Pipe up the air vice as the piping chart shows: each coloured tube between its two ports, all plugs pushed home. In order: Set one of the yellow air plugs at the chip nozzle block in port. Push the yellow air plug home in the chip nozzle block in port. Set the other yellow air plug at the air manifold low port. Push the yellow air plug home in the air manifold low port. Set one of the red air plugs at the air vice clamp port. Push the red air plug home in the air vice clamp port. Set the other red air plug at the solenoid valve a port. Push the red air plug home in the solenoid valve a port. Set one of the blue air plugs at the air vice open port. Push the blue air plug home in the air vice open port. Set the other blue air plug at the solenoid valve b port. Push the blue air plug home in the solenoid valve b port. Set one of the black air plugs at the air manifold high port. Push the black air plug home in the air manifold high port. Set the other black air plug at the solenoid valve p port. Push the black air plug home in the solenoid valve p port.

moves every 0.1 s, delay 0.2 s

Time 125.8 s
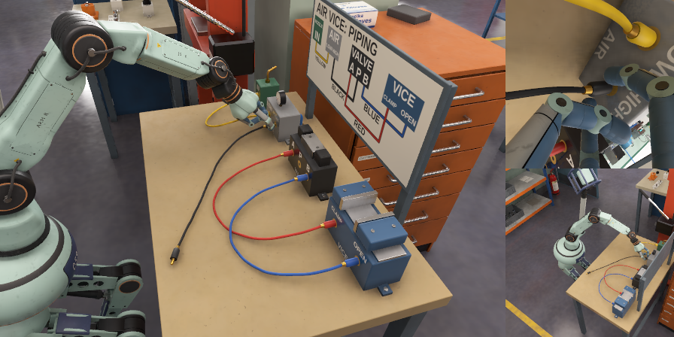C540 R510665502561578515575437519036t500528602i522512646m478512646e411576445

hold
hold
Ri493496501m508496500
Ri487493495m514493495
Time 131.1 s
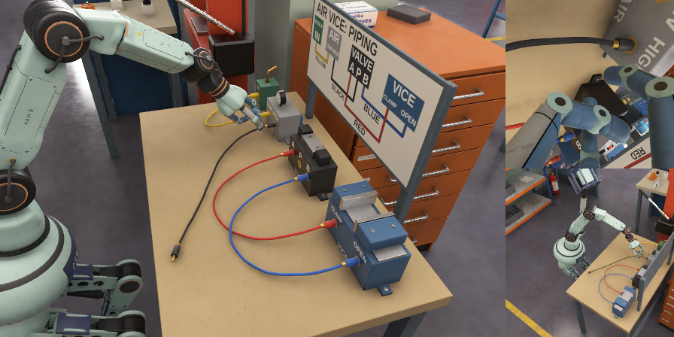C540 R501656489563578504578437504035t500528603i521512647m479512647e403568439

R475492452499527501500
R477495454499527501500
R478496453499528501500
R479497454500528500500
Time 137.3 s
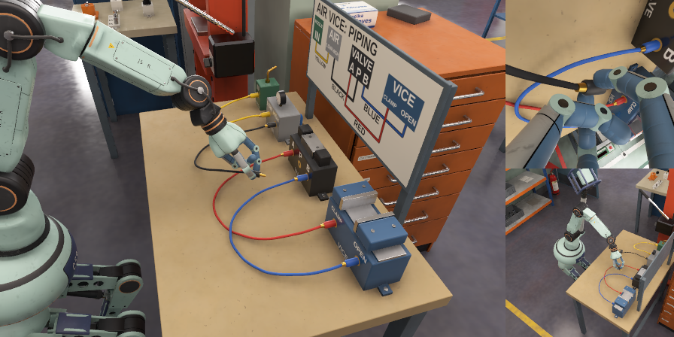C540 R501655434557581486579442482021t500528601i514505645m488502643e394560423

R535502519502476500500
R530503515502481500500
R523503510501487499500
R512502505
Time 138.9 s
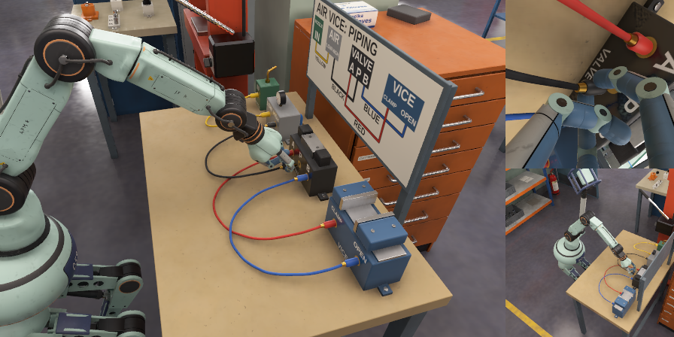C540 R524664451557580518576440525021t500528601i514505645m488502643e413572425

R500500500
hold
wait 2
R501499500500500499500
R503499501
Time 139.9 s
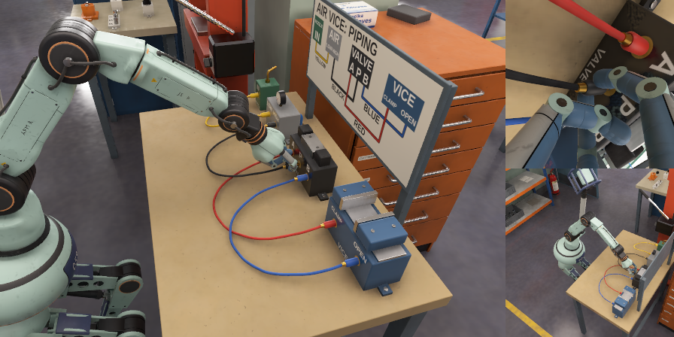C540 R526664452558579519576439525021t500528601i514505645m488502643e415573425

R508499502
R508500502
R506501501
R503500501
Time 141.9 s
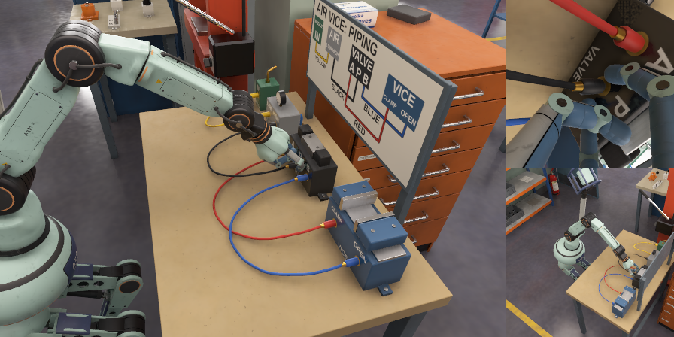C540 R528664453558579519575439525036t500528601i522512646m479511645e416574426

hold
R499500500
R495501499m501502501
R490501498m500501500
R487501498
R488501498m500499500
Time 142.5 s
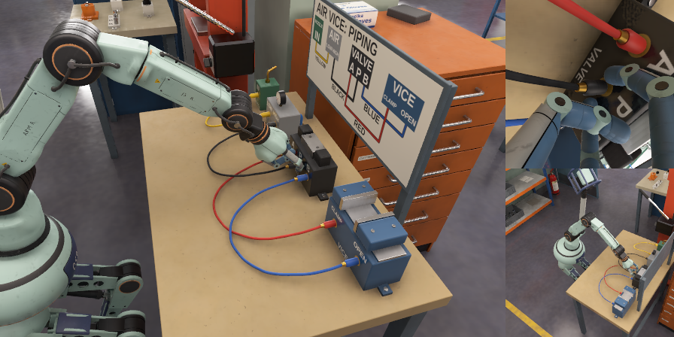C540 R527664453558579519575439525036t500528602i522513646m479513647e416574426

R493501498
R498501499
hold
hold
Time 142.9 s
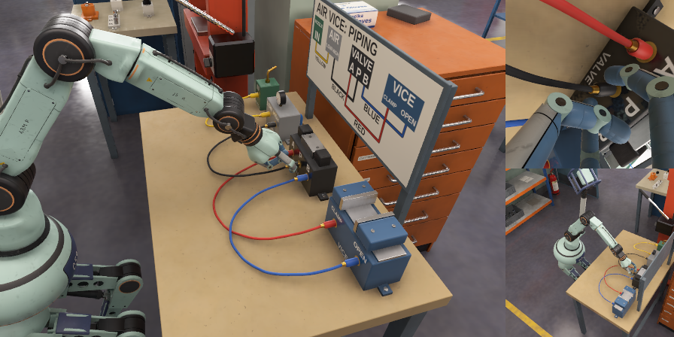C540 R523665452558579519575439525036t500528602i522513646m479513647e413571425

Ri492495500m508495500
Ri487492495m514492494
Ri486492494m515491493
Ri486492493m515492492
Ri487493493m514492491
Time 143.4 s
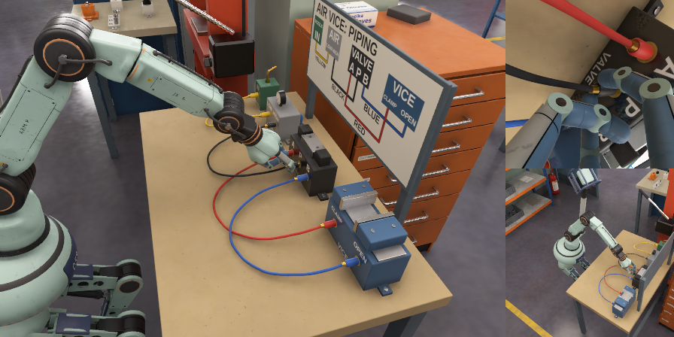C540 R523665452558579519575439525023t500528602i513507644m487507645e413571425

Ri486495492m515494490
Ri485496491m516496490
Rt500500499i485497492
Rt500500498
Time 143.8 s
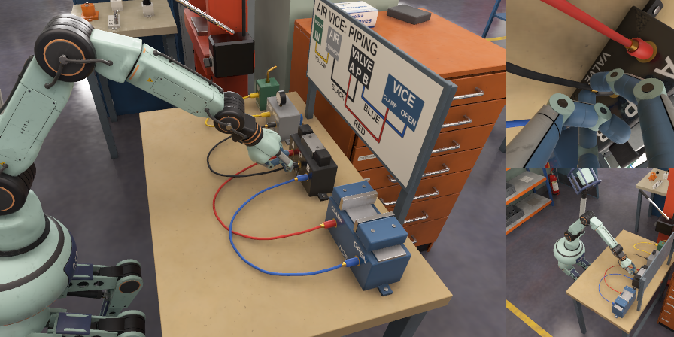C540 R523665452558579519575439525016t500528602i510503643m491502642e413572425

hold
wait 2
R503498501
R507497503
R510497503
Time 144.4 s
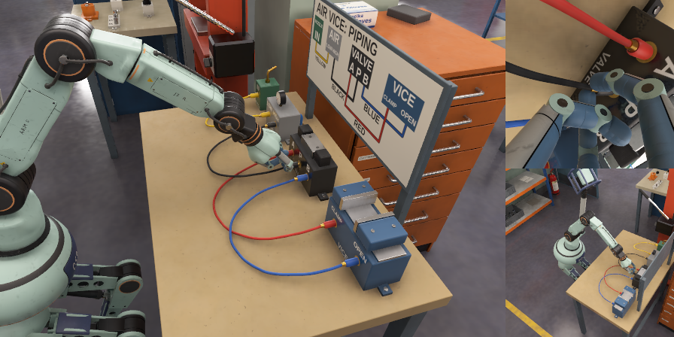C540 R523665452558579519575439525016t500528600i510503643m491502642e413572425

R513498504
R515499504500500499500t500500502i485504494
R515499504t500500499i486507496m514507495
R514499504i485507496m515507495
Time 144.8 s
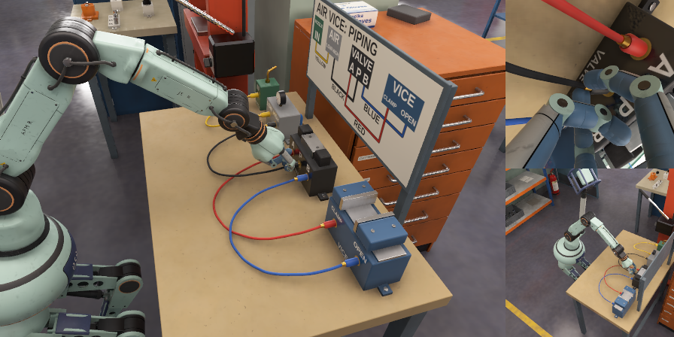C540 R525664453557580519576440525017t500528600i510496641m491495639e415573426

R512499504i485508496
hold
R508500503t500500501
R501501501
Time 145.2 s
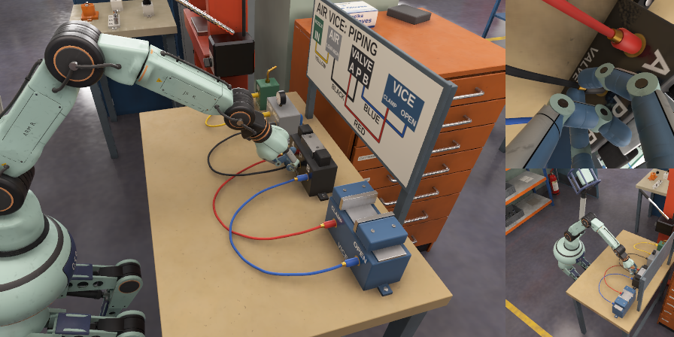C540 R528664453557580519576440525021t500528599i510491638m491489636e417575426

R494501498
R490502497
R490502497
R493502498t500500502
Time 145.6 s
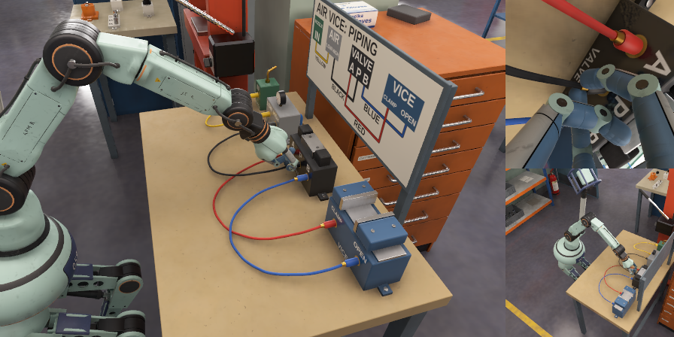C540 R527664453558580519576439525018t500528600i510495640m491493638e415574426

Rt500500499i485498491m516497490
Ri484495490m516495489
R498500500
Ri503503499m496503500
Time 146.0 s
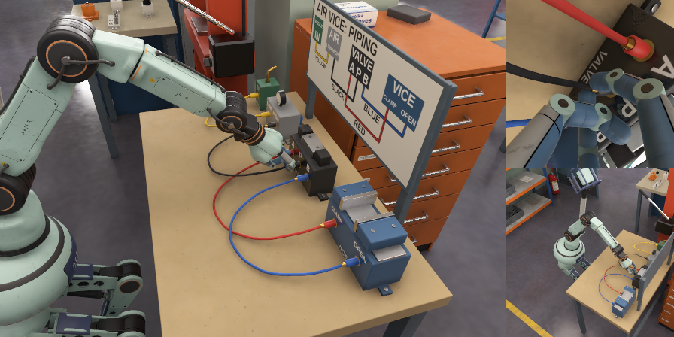C540 R524665452558579519575439525016t500528601i510503643m491502642e414572425

Rt500500501i507504499m493504499
Ri507504499m493504499
Rt500500502i507504499m493504499
Rt500500502i510507502m489508503
Ri506505504m493506505
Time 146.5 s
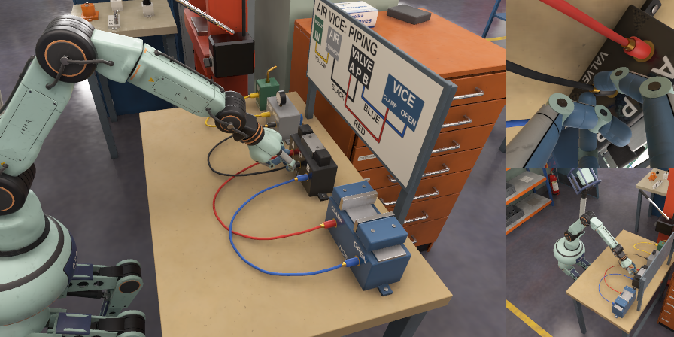C540 R524664452558579519575439525023t500528600i515506642m486505641e413572425

Ri503503504m497504504
Rt500500498i500501503m500502503
Rm501501502
hold
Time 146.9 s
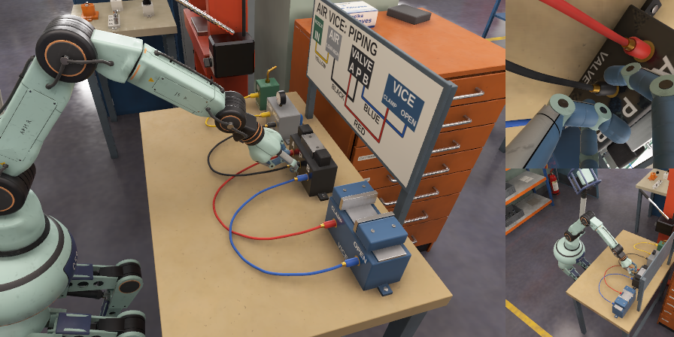C540 R524665452558579519575439525036t500528602i523512645m478512645e413572425

hold
R493492498
R484482496t500500501
R475473493
R469468491t500500502
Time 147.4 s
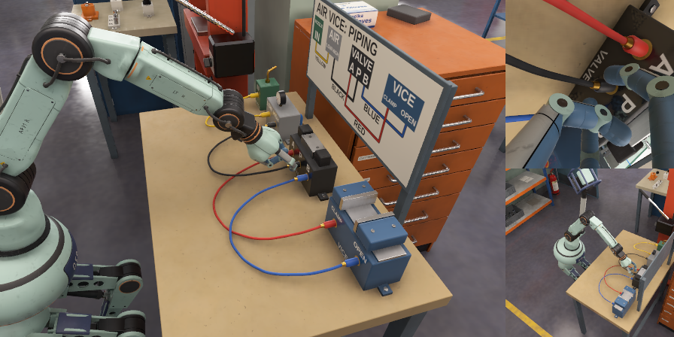C540 R522662452558579519575439525036t500528600i522512646m478513647e412571425

R463464489
R460462488
R462465489
R467470490
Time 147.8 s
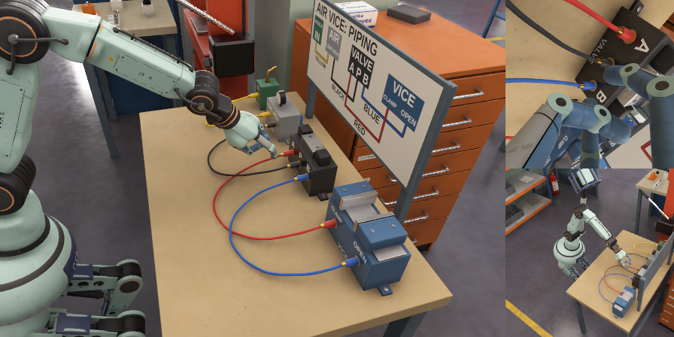C540 R507648447558579519575439525036t500528602i522512646m478513647e397561422

R475478493
R482485495
R491492497
hold
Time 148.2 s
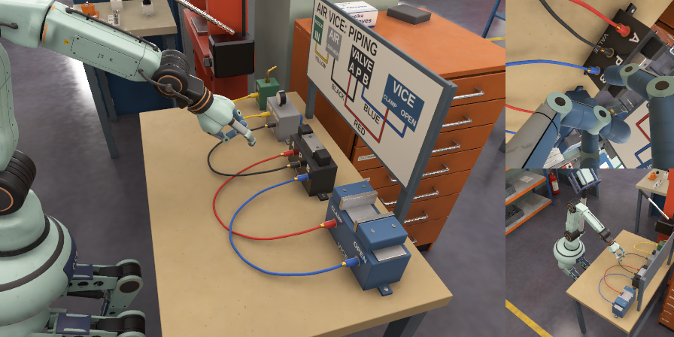C540 R494636444559579519575438525036t500528602i522512646m478513647e379554419

hold
hold
hold
hold
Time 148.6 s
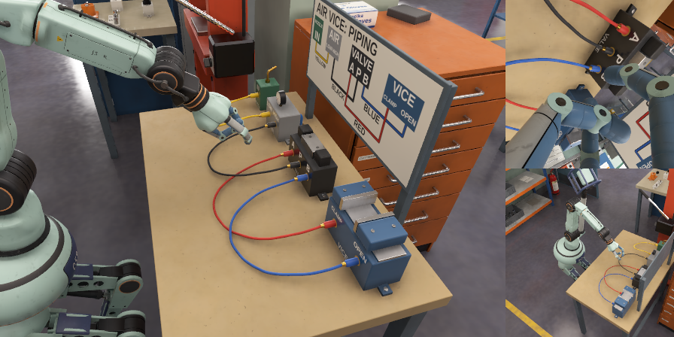C540 R493635443558579519575439525036t500528602i522512646m478513647e376554418

hold
hold
hold
hold
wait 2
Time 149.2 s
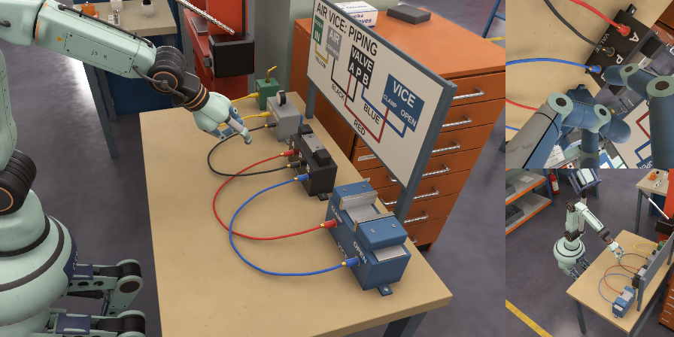C540 R493635443558579519575439525036t500528602i522512646m478513647e376554418

hold
hold
hold
hold
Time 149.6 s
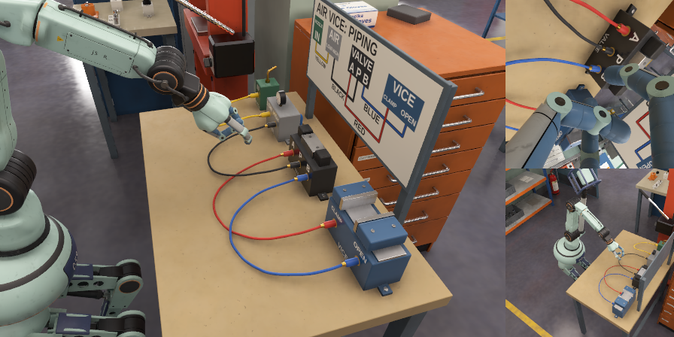C540 R493635443558579519575439525036t500528602i522512646m478513647e376554418

done
